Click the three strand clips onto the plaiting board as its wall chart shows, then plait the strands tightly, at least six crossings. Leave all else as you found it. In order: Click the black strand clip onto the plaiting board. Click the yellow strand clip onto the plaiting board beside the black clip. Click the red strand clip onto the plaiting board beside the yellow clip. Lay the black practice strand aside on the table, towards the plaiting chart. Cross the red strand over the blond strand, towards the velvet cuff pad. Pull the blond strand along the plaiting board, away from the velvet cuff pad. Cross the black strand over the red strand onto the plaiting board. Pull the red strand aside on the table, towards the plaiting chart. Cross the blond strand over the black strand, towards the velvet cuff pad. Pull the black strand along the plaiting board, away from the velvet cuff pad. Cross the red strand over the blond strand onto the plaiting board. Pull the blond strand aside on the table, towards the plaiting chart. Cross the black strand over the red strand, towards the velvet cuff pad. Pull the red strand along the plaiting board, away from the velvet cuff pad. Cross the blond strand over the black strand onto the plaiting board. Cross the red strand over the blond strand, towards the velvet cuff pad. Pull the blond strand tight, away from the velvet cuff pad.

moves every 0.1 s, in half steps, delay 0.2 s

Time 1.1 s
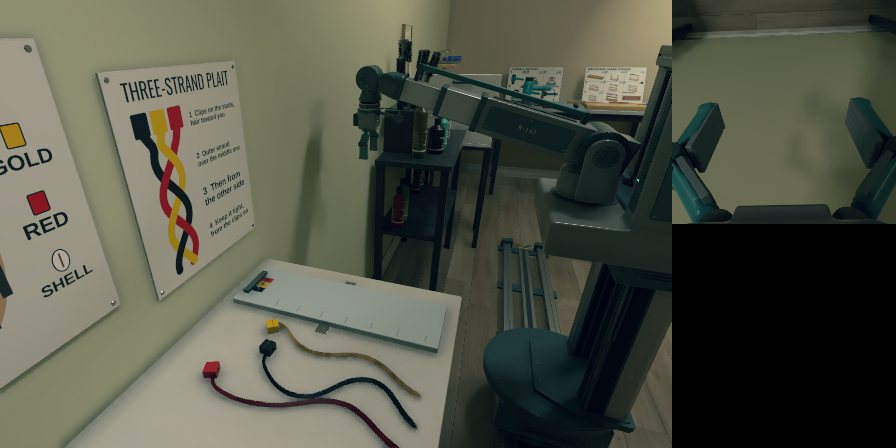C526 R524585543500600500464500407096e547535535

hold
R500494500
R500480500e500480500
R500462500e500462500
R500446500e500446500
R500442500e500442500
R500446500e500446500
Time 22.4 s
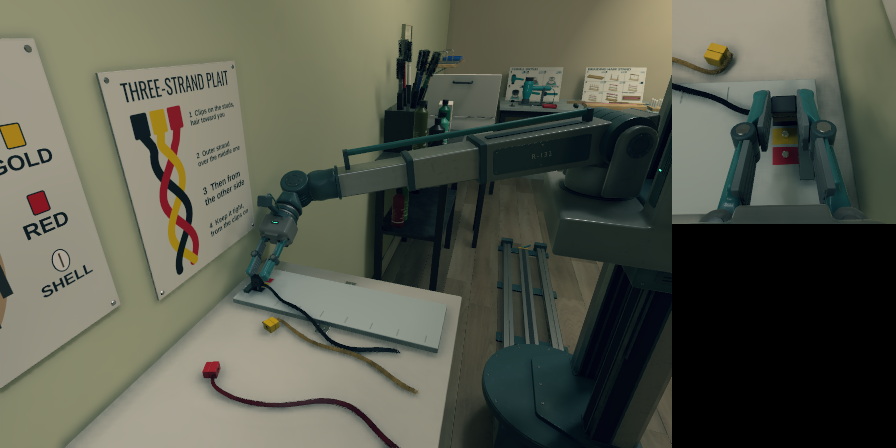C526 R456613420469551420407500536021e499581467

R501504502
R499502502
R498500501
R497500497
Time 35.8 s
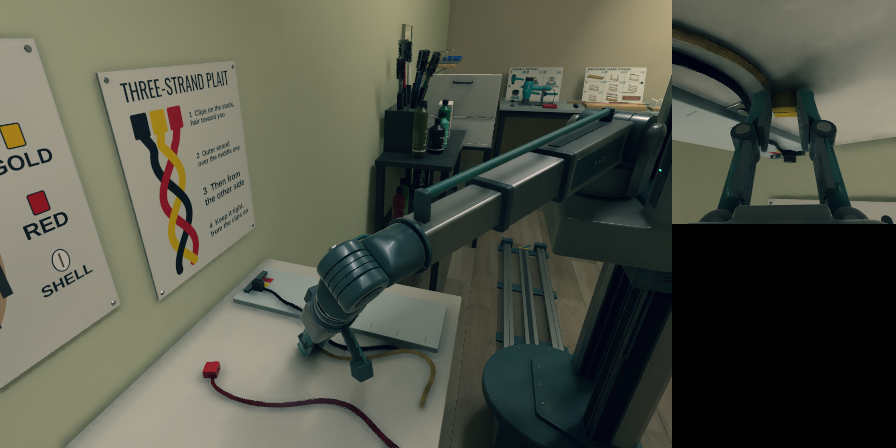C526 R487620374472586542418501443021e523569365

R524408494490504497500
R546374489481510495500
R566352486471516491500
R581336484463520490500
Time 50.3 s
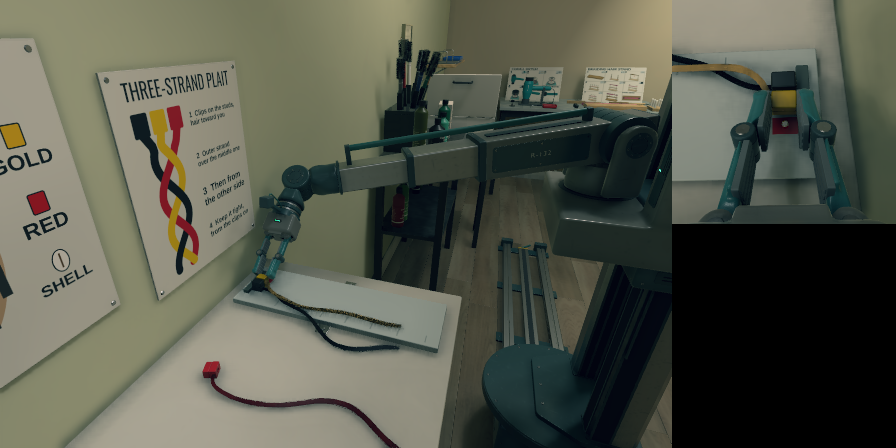C526 R459616426471560426407500537021e500578468

hold
R500498500
R502490507
R509474513
R526448511
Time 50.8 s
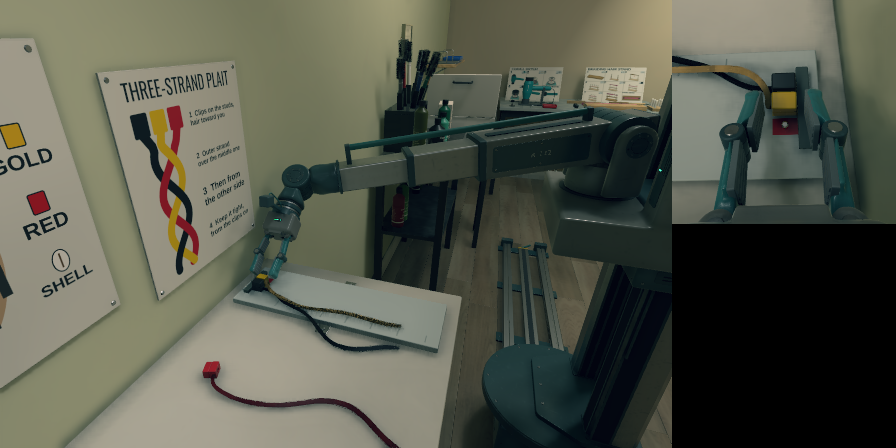C526 R459615425471560425407500537034e500578468

R542426498502498501500
R554414460509486498500
R552422420520470495500
R523456380535450493500
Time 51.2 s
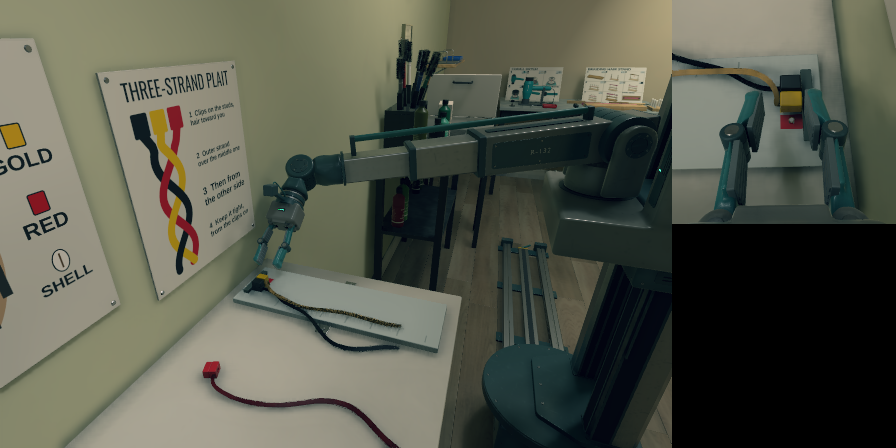C526 R462608427471560426407500536034e503571469

R492492357548432492497
R466520344557420496500
R454528341562416502500
R452530341562416510500
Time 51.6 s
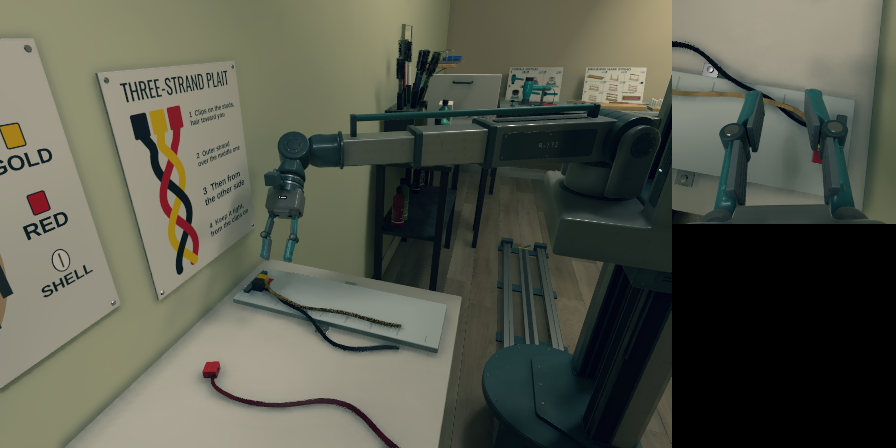C526 R468598410491573433401499512034e498557451

R452528343558416517500
R452528343556416525500
R451528347550418531500
R457534363541426531500
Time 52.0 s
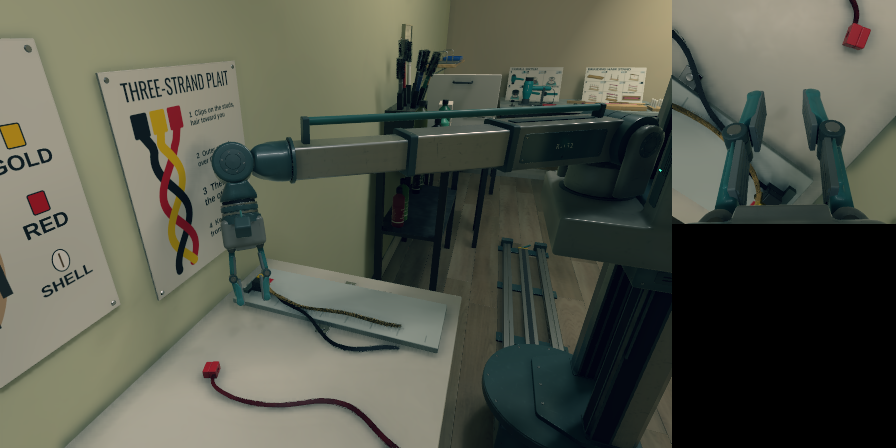C526 R460604383513593465408499462031e476552410

R465542390532440529500
R477544430520462520500
R489540464
R495526488503494505500
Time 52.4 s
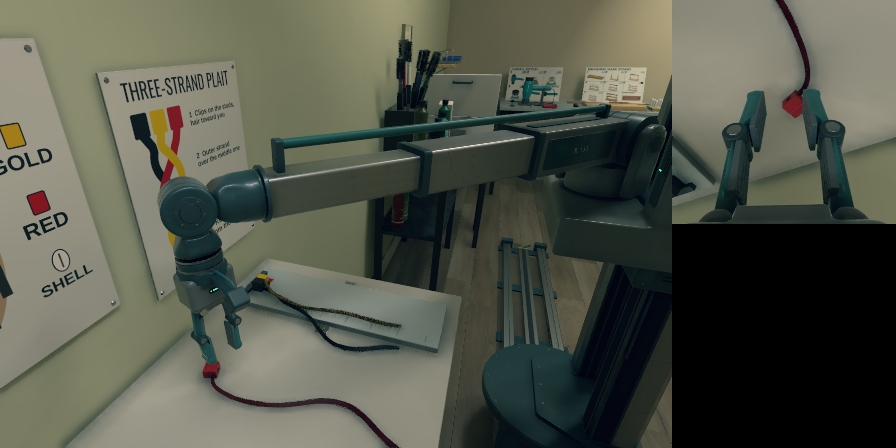C526 R452609358505600496434500425031e472553372

R499514498
hold
hold
hold
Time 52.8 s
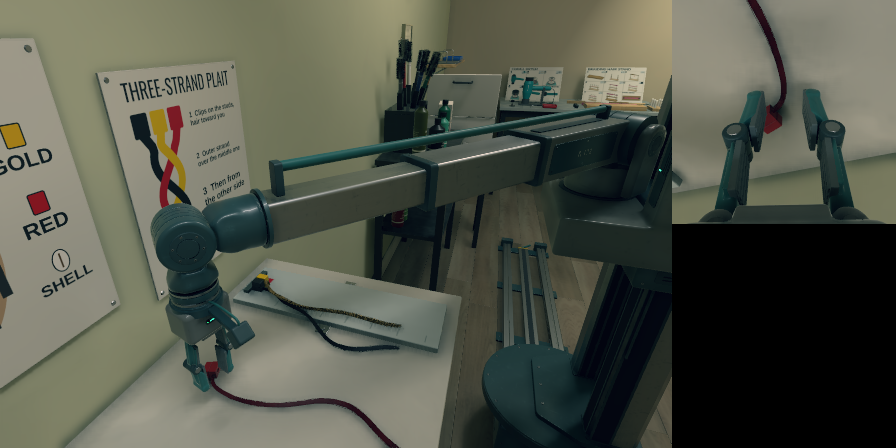C526 R451615354500600500440500420031e473558366

hold
R500516500
R500530500
R501542498
R501542498500498500469
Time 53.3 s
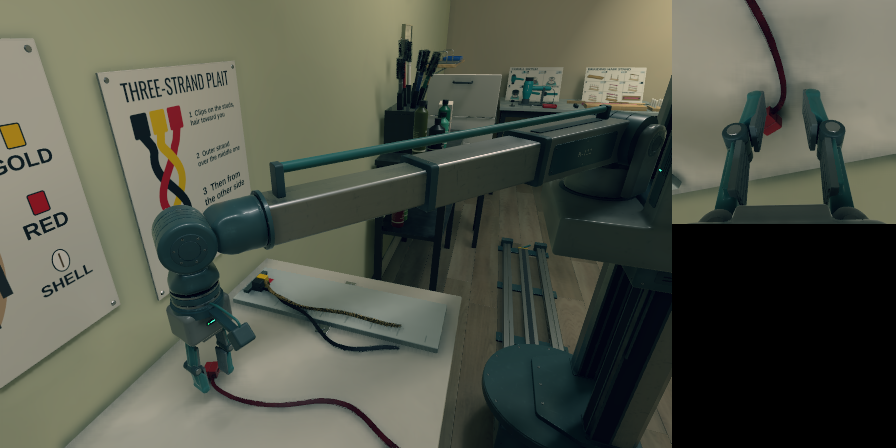C526 R451616354500600500440500420031e473558366

R501530498
hold
hold
hold
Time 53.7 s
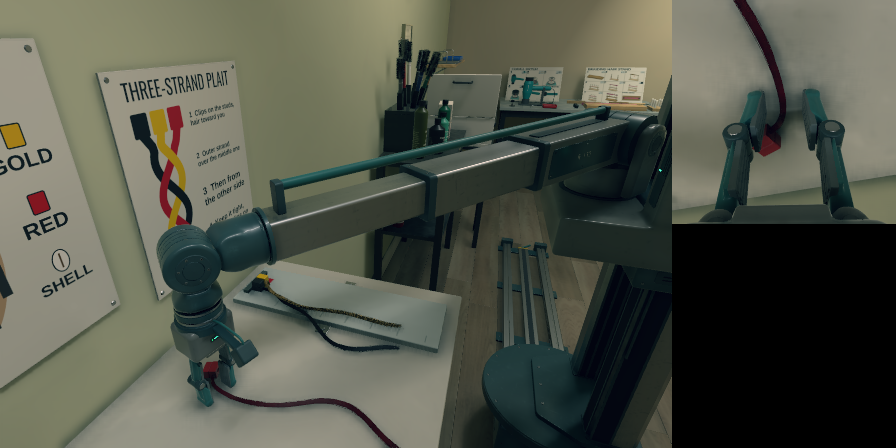C526 R451622353500600500441500419028e473564366

hold
hold
hold
R501500502500498500500
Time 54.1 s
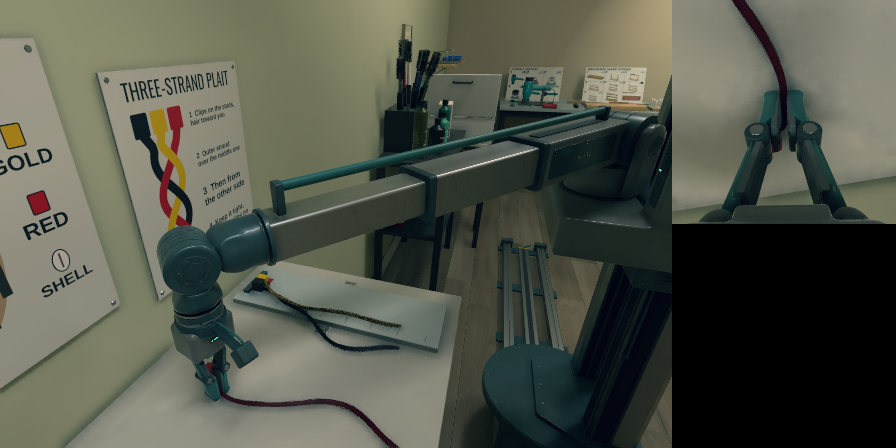C526 R451622353500600500441500419004e473565366

R505496505500488500500
R512488511500472500500
R520476518500448500500
R530468526500426500500
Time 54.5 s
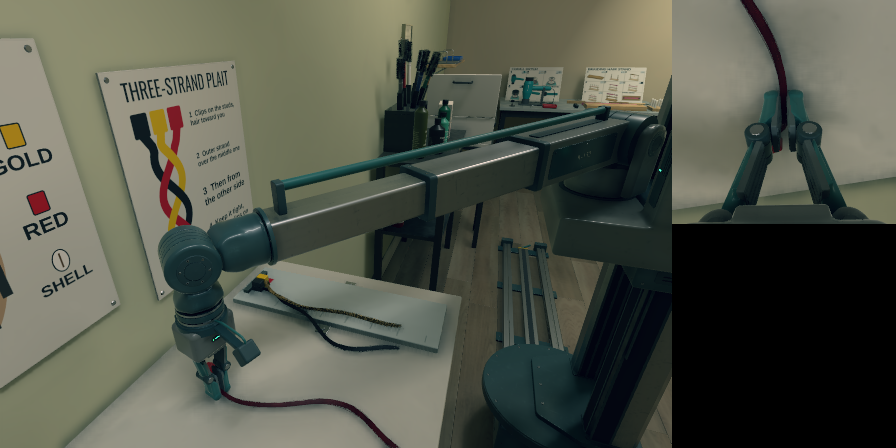C526 R451622354500600500442500418004e473565366

R540474535500412500500
R549484544500408500500
R557502552500414500500
R558516554500426500500
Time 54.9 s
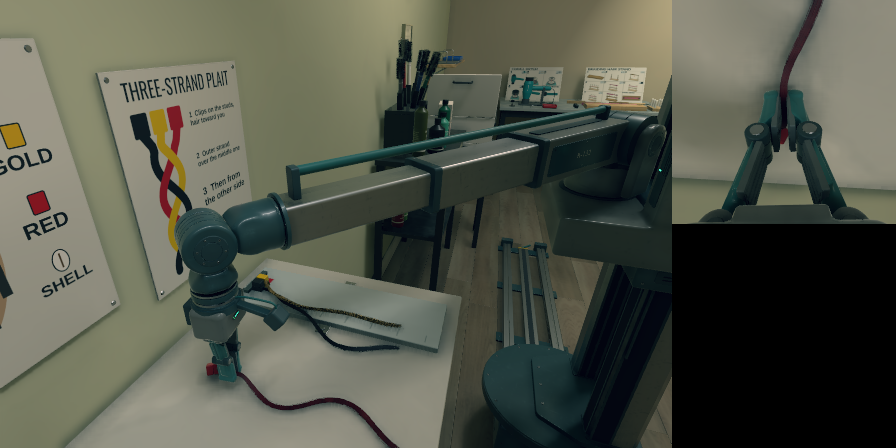C526 R457618359500600500484500401004e478561370

R551526544500452500500
R535524532501476498500
R518518517
hold
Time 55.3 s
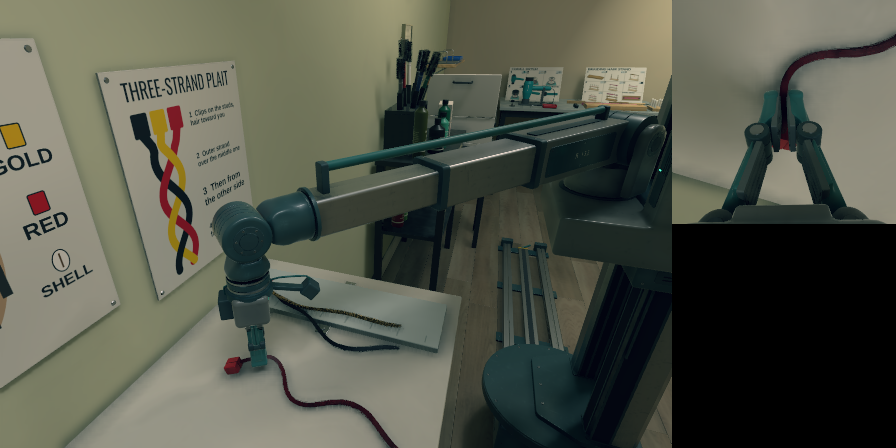C526 R466620367500600500523500403004e487562379

R501504502500500500500
R500500500
hold
R500500500500500500513
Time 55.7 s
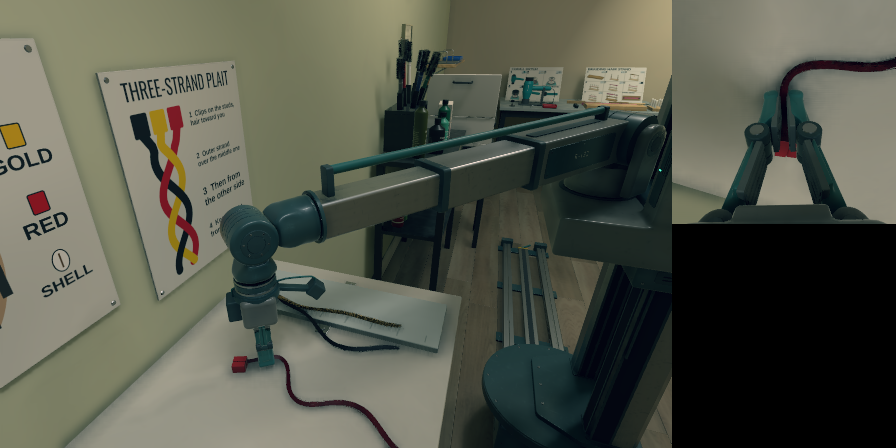C526 R468622369500600500525500403004e489564381

R500498500
hold
hold
hold
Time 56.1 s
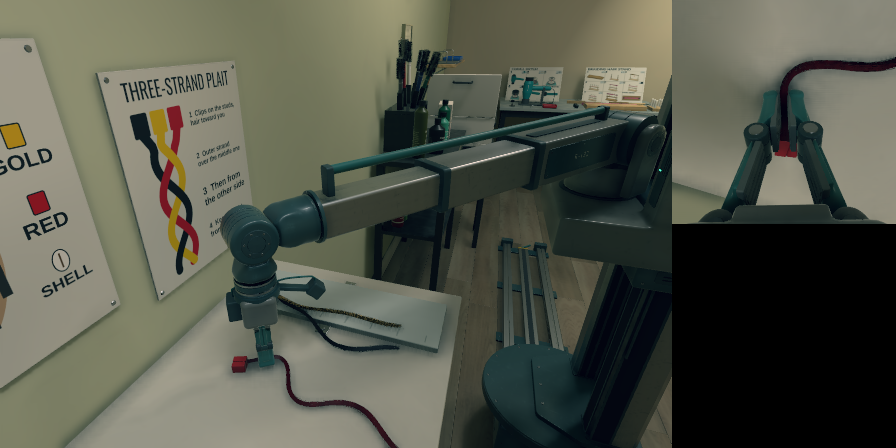C526 R468622369500600500525500403008e489564381

hold
R500498500
R500488500
R501474498499502502500
R497454495498516506500
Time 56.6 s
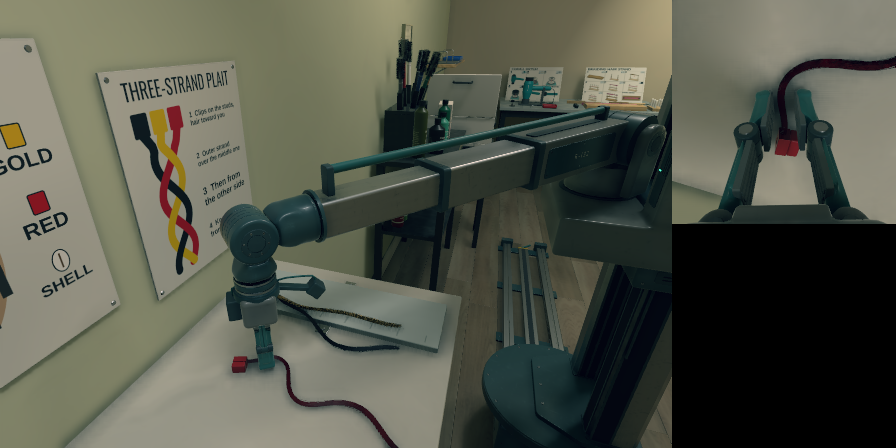C526 R468621369500600500525500403017e489564381

R492442492499536510505
R485450486499566518500
R480468480502590525509
R479486476507606531500
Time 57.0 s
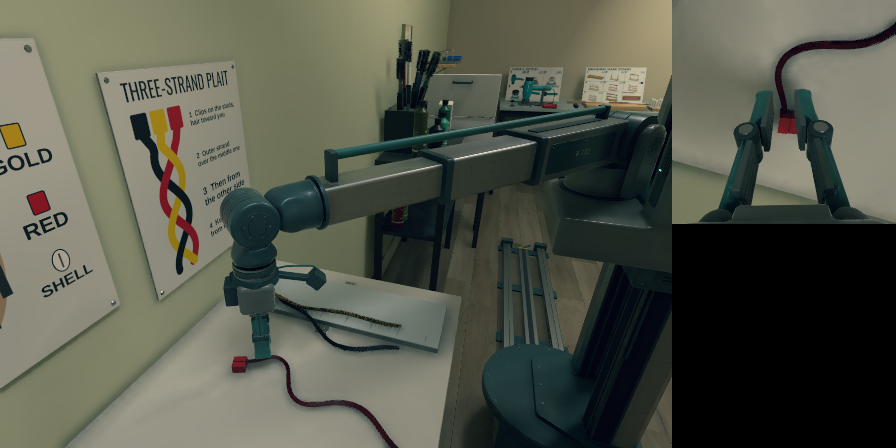C526 R467614368496600500513500401018e491558380

R477490476510612532504
R477490477517614531500
R477490477520614528504
R479490478525614523500
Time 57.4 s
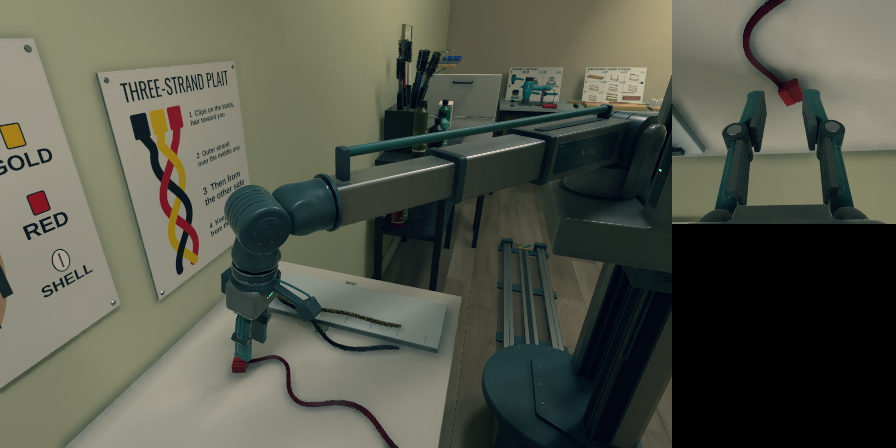C526 R463611364482598511453501412031e495555373

R481492477528612520503
R481500477529608514500
R482508475529596509500
R483520479519566505500
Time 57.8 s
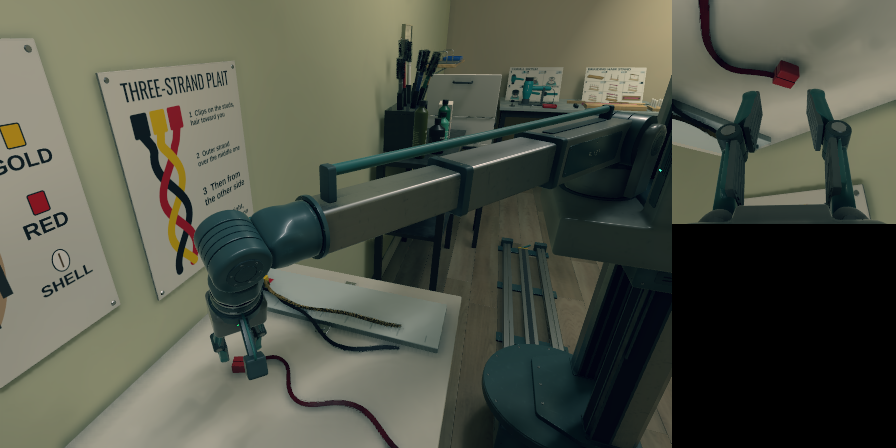C526 R460609361483593534411501454038e490556356

R488524484512536503500
R494518492
hold
hold
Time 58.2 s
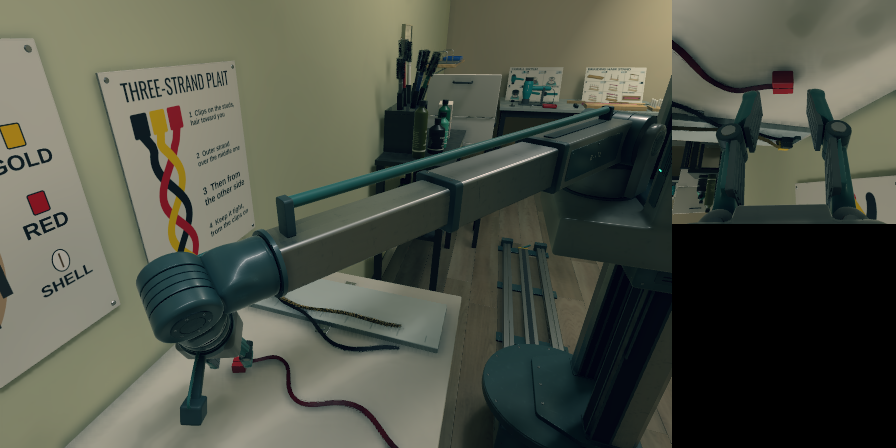C526 R457612357498587550400500498038e479562343

R500502500
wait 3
R501508504
R501518511500502500500
R501532519
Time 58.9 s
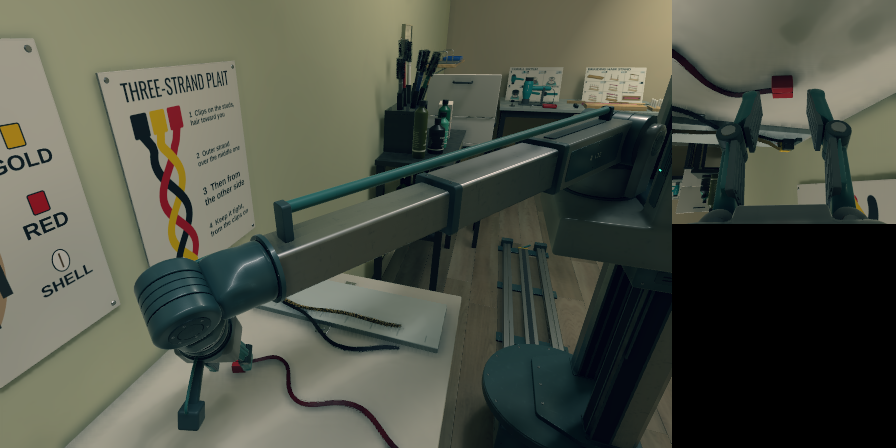C526 R457613357499586550400499498038e478563343

R500540523
R500540523
R499532518
hold
